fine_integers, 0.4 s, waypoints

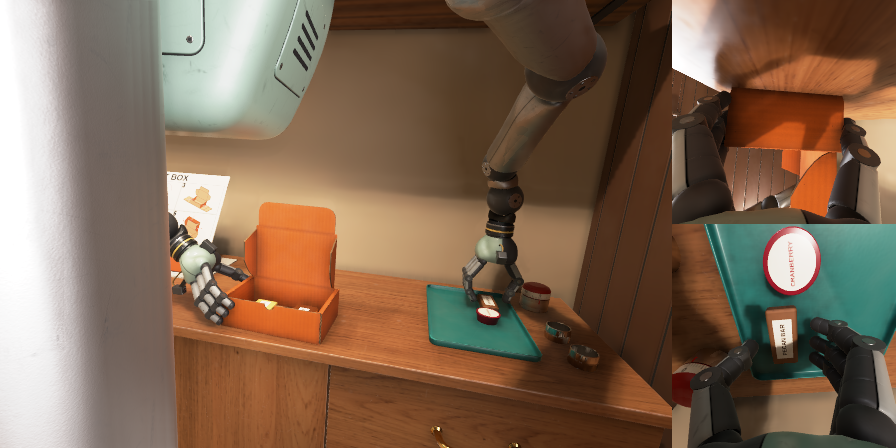R 582 -507 37, 1 0 -100, 15 99 1, 60, tips 0 -40 145, 23 38 146, 0 38 146, -23 38 146. L 440 61 38, -13 -81 -57, 99 -16 0, 122, tips 0 75 145, 23 -65 147, 0 -65 147, -23 -65 147. Base. Camera -232 -190 354, 98 7 -21, 9 -99 6
58167,-50680,3750,2318,31229,69,5987,0,-3987,14503,2303,3800,14640,0,3770,14630,-2303,3783,14642,43967,6086,3750,17848,15236,-9389,12245,0,7493,14464,2303,-6533,14669,0,-6522,14671,-2303,-6524,14652,0,0,0

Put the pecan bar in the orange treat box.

58128,-50722,2302,2184,31254,144,6046,0,-4051,14505,2303,3844,14643,0,3814,14634,-2303,3828,14645,43956,6111,3676,17843,15231,-9357,10671,0,5288,15105,2303,-4661,14947,0,-4930,14928,-2303,-5385,14861,8,-9,-2
